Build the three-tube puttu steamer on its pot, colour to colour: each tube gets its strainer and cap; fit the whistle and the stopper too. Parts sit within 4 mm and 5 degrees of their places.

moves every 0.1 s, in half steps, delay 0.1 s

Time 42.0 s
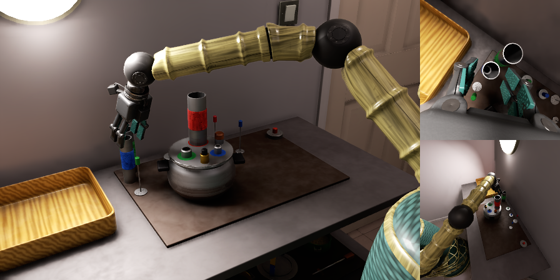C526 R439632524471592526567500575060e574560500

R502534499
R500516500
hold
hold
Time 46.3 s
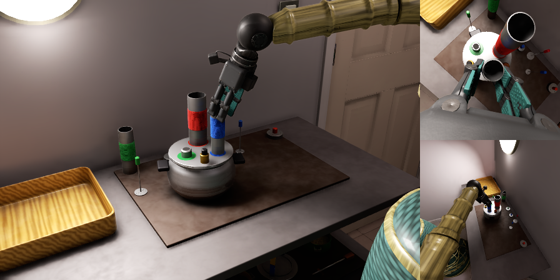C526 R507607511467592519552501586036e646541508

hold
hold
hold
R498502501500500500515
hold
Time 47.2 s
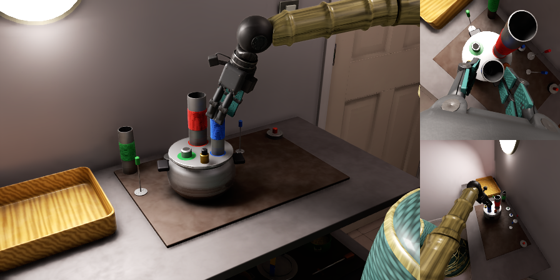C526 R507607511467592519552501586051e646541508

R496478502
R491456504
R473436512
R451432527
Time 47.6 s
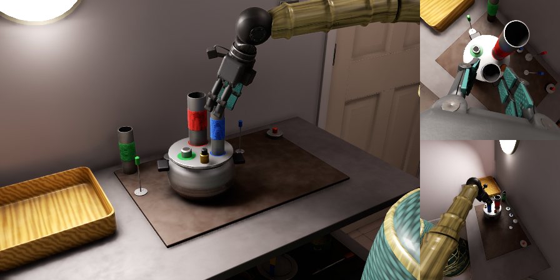C526 R504599513466592519552501586051e644540507

R430444539500498500500
R420462545
R414482552
R409498552501498502508
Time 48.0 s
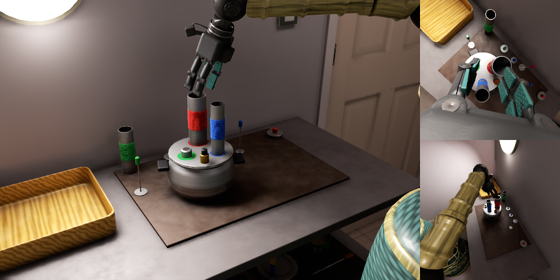C526 R491590521467592519551501586051e633541507

R407512547
R403520537503498501514
R401526523
R400534512
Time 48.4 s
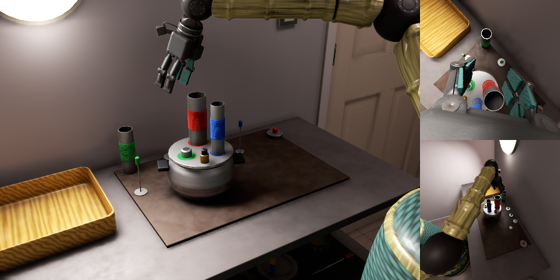C526 R470593531467592518549501587067e612546509

R405544508
R409554508501498502500e411536488
R416564514
R426572520
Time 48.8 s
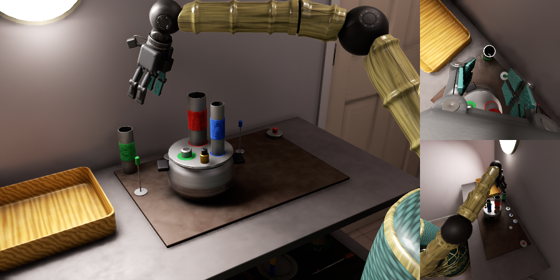C526 R451603533467593518548500587067e592554507

R436578524
R447580524
R465568516
R482552508
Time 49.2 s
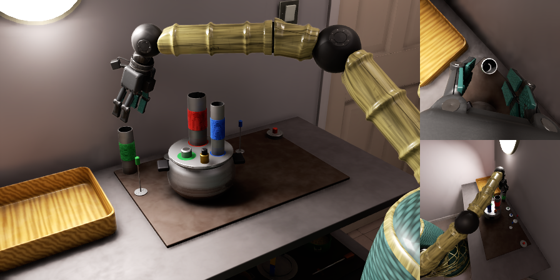C526 R438619538466592518548501588067e577565508

R495526502
R498510501
hold
hold
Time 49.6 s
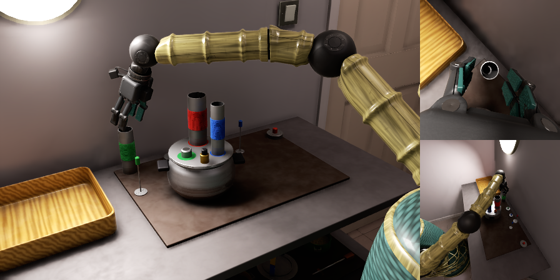C526 R436624539466592518548500587067e575568509

R500516500
R500534500
R500552500500498500500
R500556500
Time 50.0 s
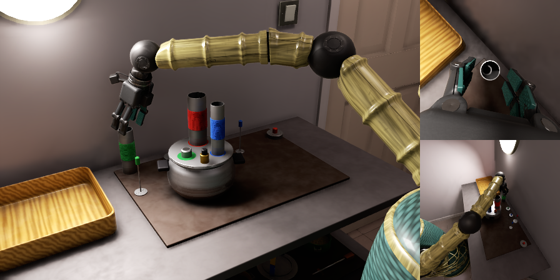C526 R436629539466592518548500588067e575569510

R501548497
R499534498
R499516498
hold
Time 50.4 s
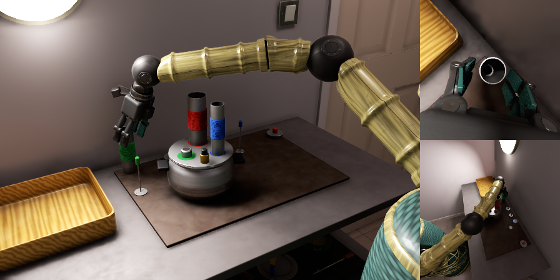C526 R436638539466592518548500588067e575572512

hold
R500498500500500500462
hold
hold
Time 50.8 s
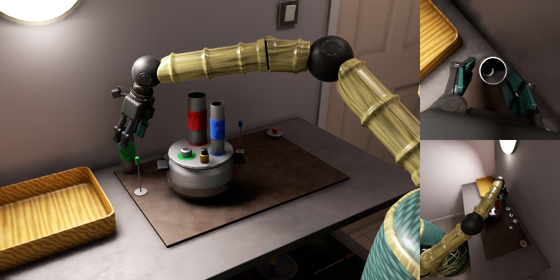C526 R436639539466592518548500588064e575572512

hold
hold
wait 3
R505478496
R513456490502498499500e515474489
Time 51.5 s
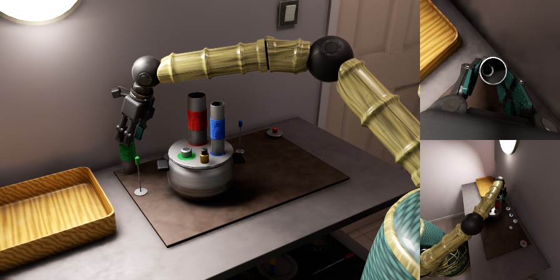C526 R436639539466592518548500588044e575573512

R527434477502494499500e531460490
R542424466500490500500e547454496
R551420462498488501500
R557424457498488501500
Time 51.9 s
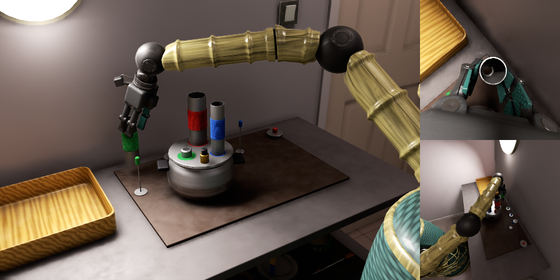C526 R442626534465592518544500590044e581565511

R561428455499486498500
R562430452499486498500
R561432450499486498500
R563436450499484498500
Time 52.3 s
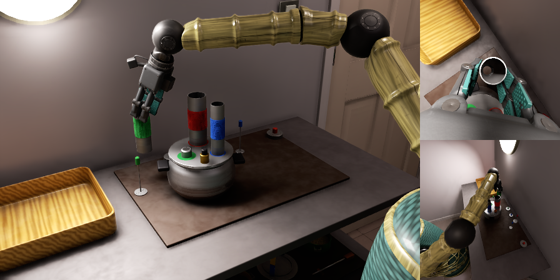C526 R454611525463592514535500594044e596556511

R570444451499484498500
R579454456498486501500e581472505
R588472462498488501500
R589488468499490498500
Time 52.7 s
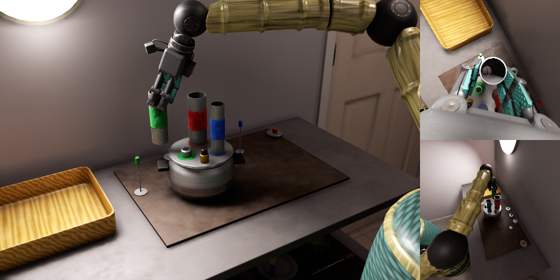C526 R469599514462592510525500597044e612549511

R572502479499492498500
R550508484
R526506490
hold
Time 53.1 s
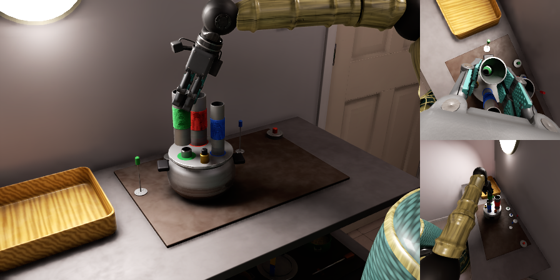C526 R484598509461592507519500598044e627547513

R499500498
hold
R500502500
R500510500
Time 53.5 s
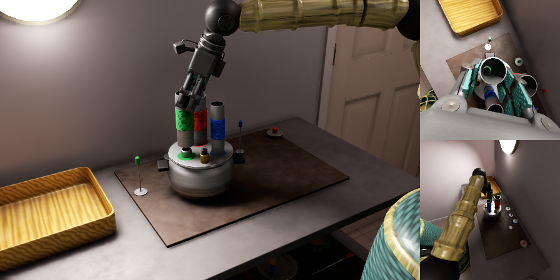C526 R485598508462592507519500598044e628547513

R500518500
R499522498
R499522498
R500522500
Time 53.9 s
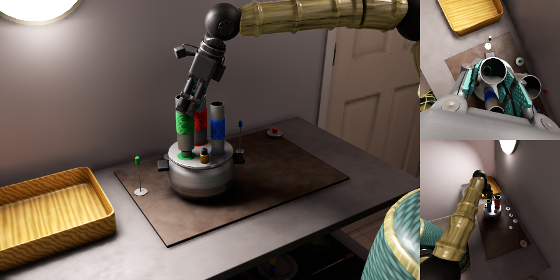C526 R485601508462592507519500598044e628548514

R500524500
R498522501
R498518501
R500510500
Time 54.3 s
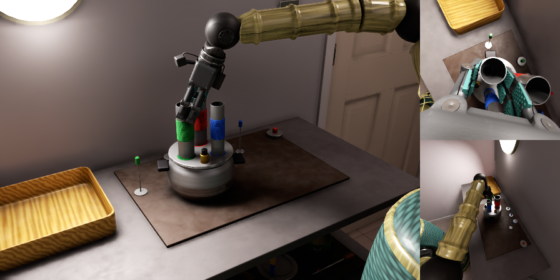C526 R485606508462592507519500598044e627549515

hold
hold
hold
R499502498501500497515
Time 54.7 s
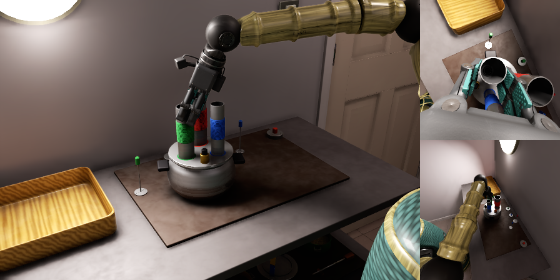C526 R485607508461592507519501598044e628549516

hold
hold
R500500500
hold
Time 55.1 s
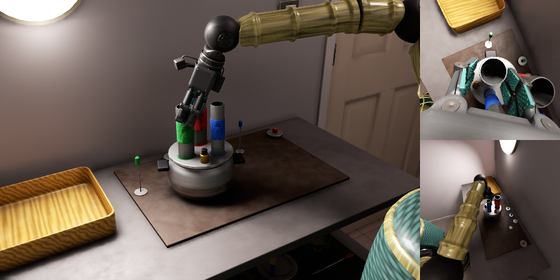C526 R485608508462592507519500598060e627549515

hold
R500478500
R499452503
R498428510500506500500
R496422526500512500500
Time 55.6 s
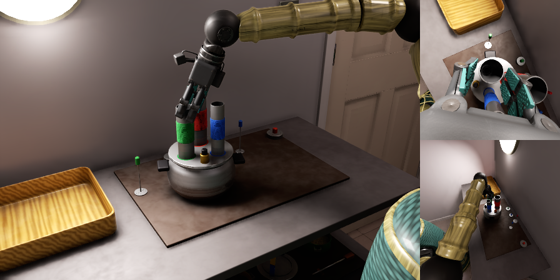C526 R485603509462592507519500598060e627548515

R497432552500514500500
R499454575500516500500
R501478594500518500500
R504494601499520498491
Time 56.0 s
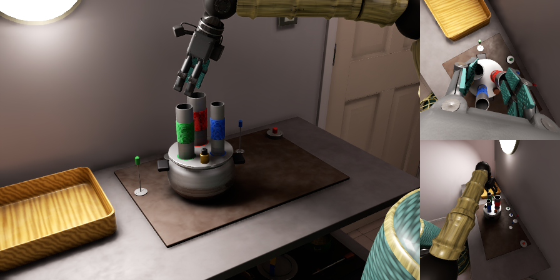C526 R485589519463592511529500596060e626546512

R507508602499522498500
R508520600502522499488e496510511
R513532595502522499500e500510511
R517540591502522499491
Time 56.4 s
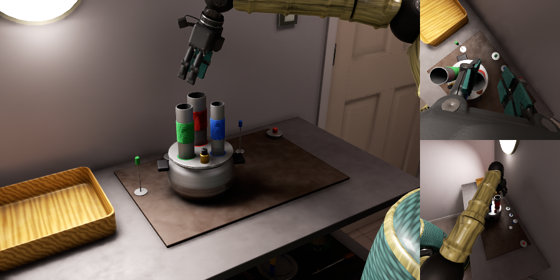C526 R487590541466593515543501590044e625549515

R519554586500522500500
R522564578500522500500
R524568573502522499500
R524568568502520499500
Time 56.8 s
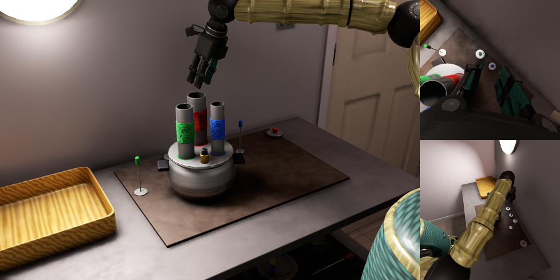C526 R491601560469593520558501582035e626553519

R522570569500518500500
R521572572500518500500
R519572566500516500500
R515572557502514499500
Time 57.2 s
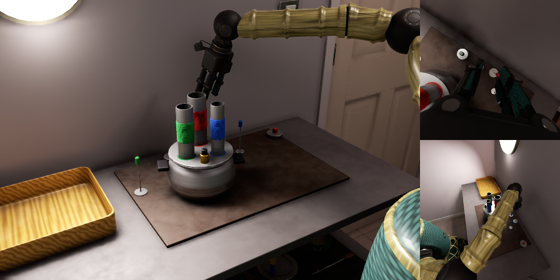C526 R497617575473593525569501573035e627559524

R508562538502510499500
R506548519
R502524504
hold
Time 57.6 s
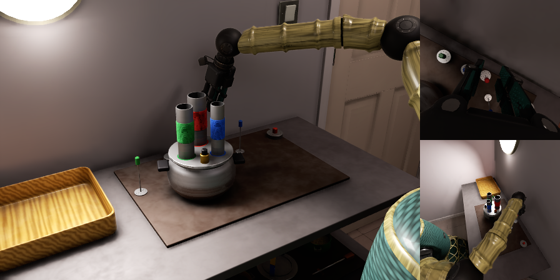C526 R499630584475593527574500568035e626564528

R499500498
hold
R500502500
R502510499
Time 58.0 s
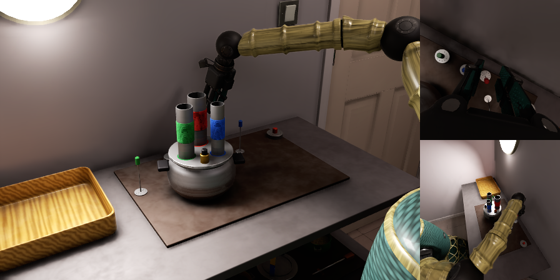C526 R499631584475593527574500568035e626564528

R502522499
R500526500
R498522501
R499512498
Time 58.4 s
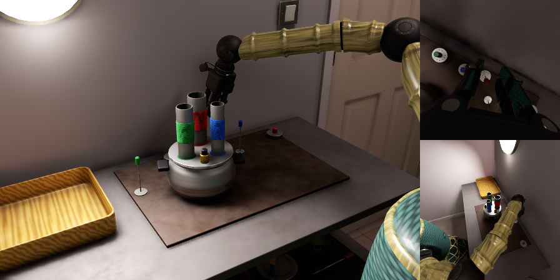C526 R499635584475593527574500568035e626565529

hold
hold
R500500500500500500465
hold
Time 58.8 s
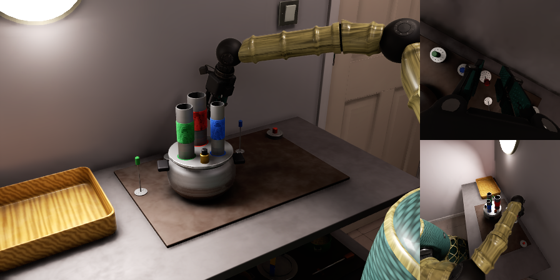C526 R499637584475593527574500568035e626566529

hold
R499498498
hold
hold
hold
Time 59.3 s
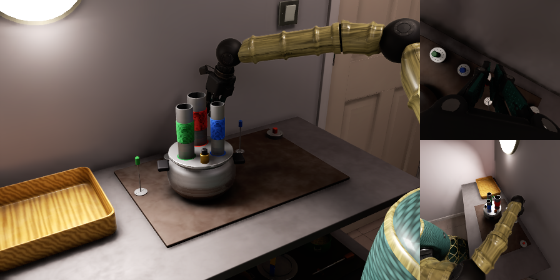C526 R499637584475593527574500568012e626566529

R510478502
R527456505
R553438511e549478491
R575434514
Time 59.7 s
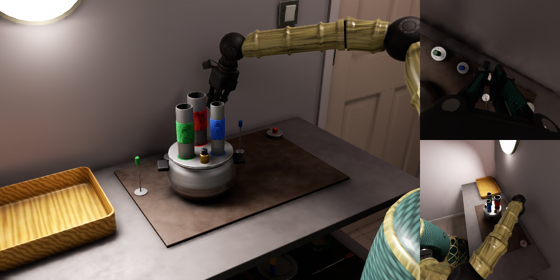C526 R503631585475593527574500568012e629565529

R588434510
R589434503499498498500
R581426490498496496500
R568418476496494495500
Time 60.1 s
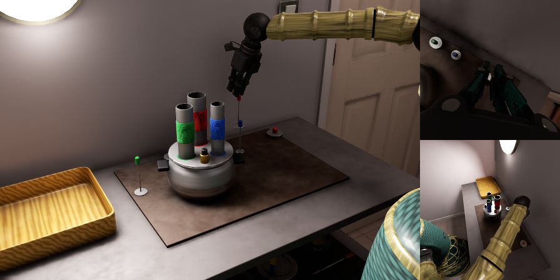C526 R522617587475593527573500568012e646560527

R547412459496492495500
R524408447498490495500
R502406437498490495500
R484406437496490495500
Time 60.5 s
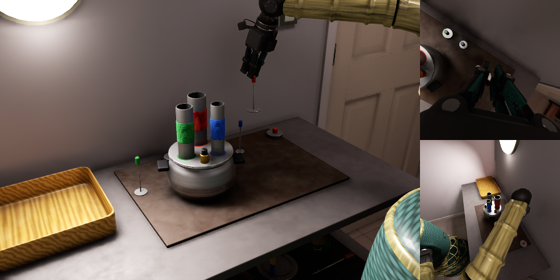C526 R531598578476594523569500573012e656556522

R467406442495490494500
R455410450495488494500
R442414458498488495500
R432418467498490496500
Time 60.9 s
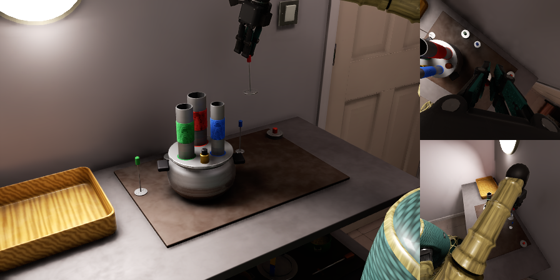C526 R523578566478596518562500578012e649549516

R421428470496490495500
R410440466496490495500
R406460457498490496500
R407478445499490498500
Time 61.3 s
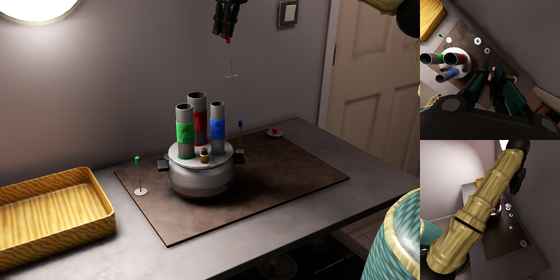C526 R506563559480597513556500583012e627545511

R413496434499492498500
R424510429498494496500
R445516437e462494473
R467512451
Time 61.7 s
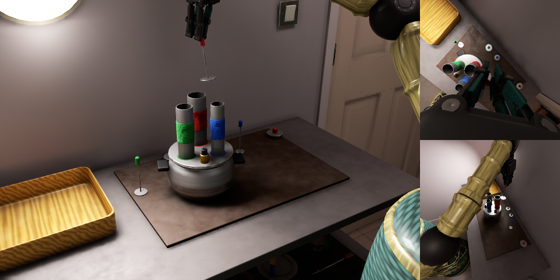C526 R488563546482598511551500586012e609544505

R488506473
hold
hold
hold
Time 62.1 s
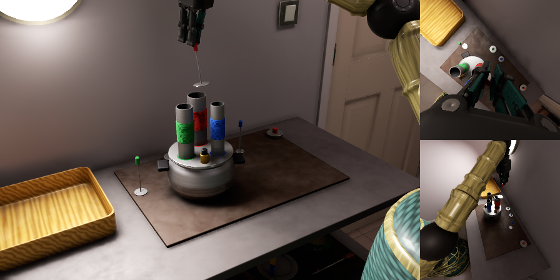C526 R485565541482598511551500586012e606543503

R496504482
R492510468
R491512465
R490514469
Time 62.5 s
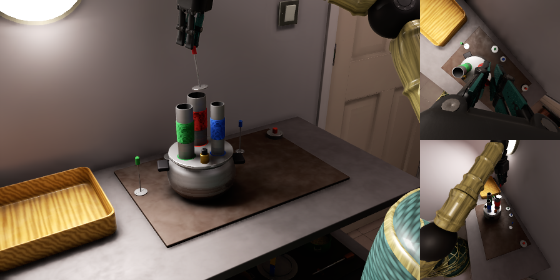C526 R484566537482598511552500586012e607543502

R492516482
R492514497
R493514503
R493516503
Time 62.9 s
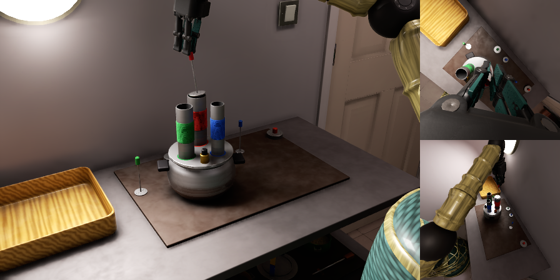C526 R482570534482598511552500586012e606543502

R500518500502500504500
R506524495503500507500
R516538491505500511500
R519556489508500514500
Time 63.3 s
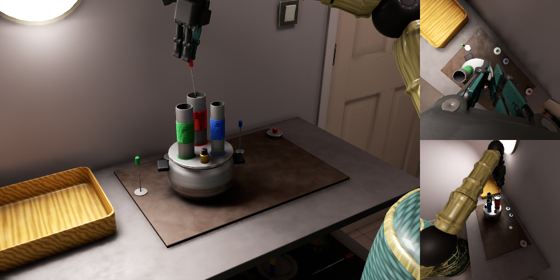C526 R482574534478597513552500586012e609543504

R519568489508500514500
R516570491506500513500
R508566494503500507500
R503556497e515504509
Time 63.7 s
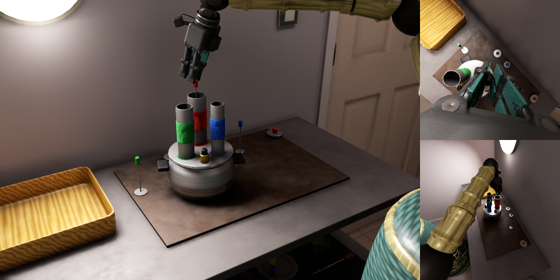C526 R486589532469593519552500586012e622543508

R501538497e506502504
R501522497500500500500
R500508500
R500502500
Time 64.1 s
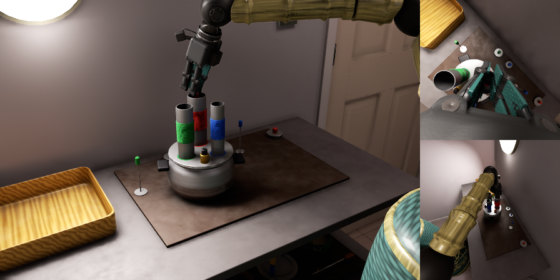C526 R486597532469593519552500586012e624544509

hold
hold
R500500500500500500511
hold
hold
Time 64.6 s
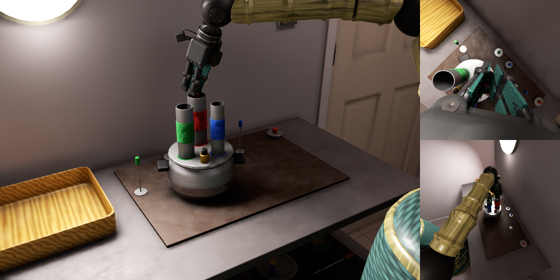C526 R486597532469593519552500586012e624544509

R499498498
hold
hold
hold
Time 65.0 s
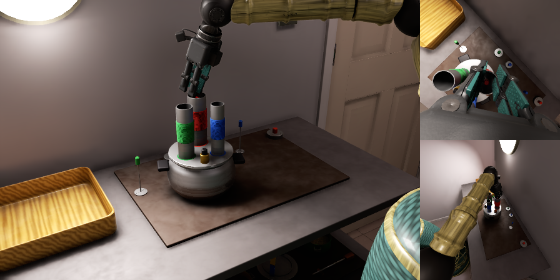C526 R486597532469593519552500586023e624544509

R485486491500498500500
R468474482
R440478470500498500500
R420494459500496500500
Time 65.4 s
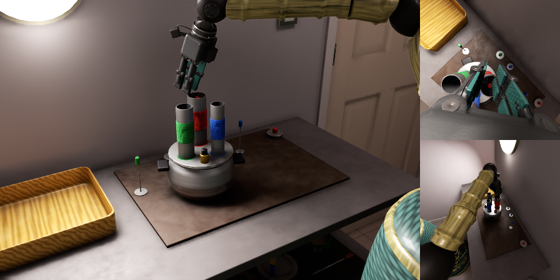C526 R481593529468593518551500586023e621543508

R415524457500494500500
R420550459501492502512
R429568464501492502500
R433576469501494502500
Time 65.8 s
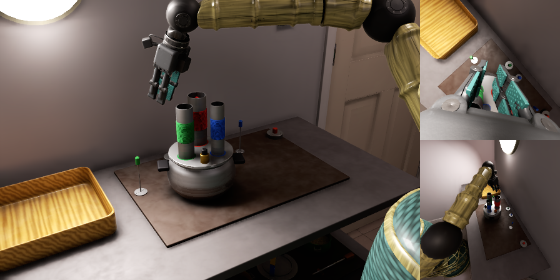C526 R464600521468593517546500589029e604546505

R437580467501494502500e439526492
R439580468500492500500e442528493
R446582472500492500500e445532499
R453584478501494502500e452530500
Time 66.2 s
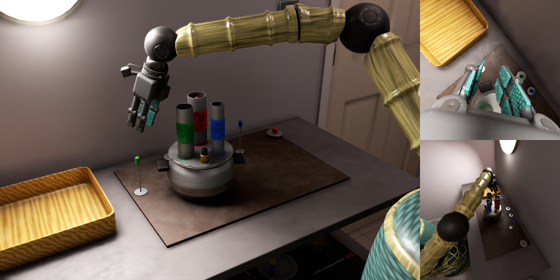C526 R450617514467593515542500591035e591552504

R469572485
R485552491
R496526495
R499508498500498500500
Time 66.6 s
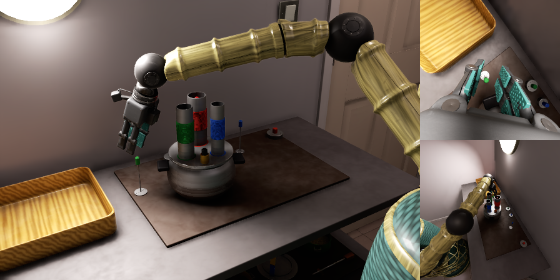C526 R444631512466593515540500592035e582557504

hold
hold
R500512500
R500524500
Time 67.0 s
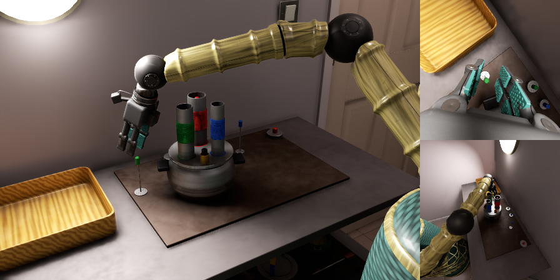C526 R444632511466593515539500592035e582558504

R500528500
R500522500
R502512499
hold
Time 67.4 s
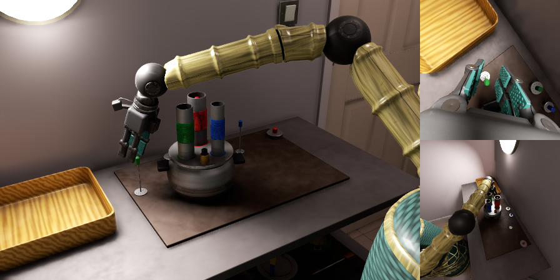C526 R444637511466593515539500592035e581559505

hold
R499498498500500500465
hold
R500500500
